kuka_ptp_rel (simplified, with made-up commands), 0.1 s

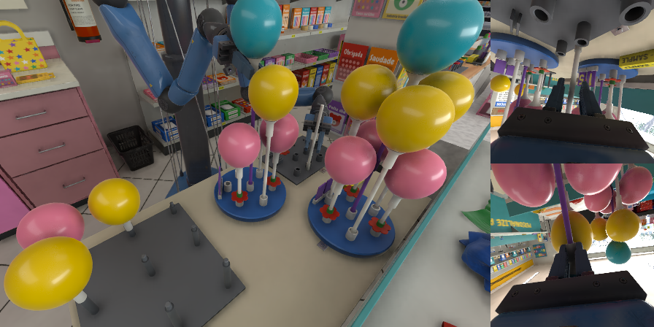R joints -44 21 127 -32 -82 17, 548 76 1165, 93 18 -33, -19 98 0, 16. L joints 38 4 100 55 -88 -71, 522 328 872, 64 -54 -54, 64 77 0, 30. Torso joints 646. Base. Camera 1042 -146 1314, -73 30 -62, 37 93 1

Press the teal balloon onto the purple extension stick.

R: PTP_REL {A1 0.03, A2 -0.03, A3 0.06, A4 0.02, A5 -0.06, A6 -0.10}
R: GRIP(0.0)
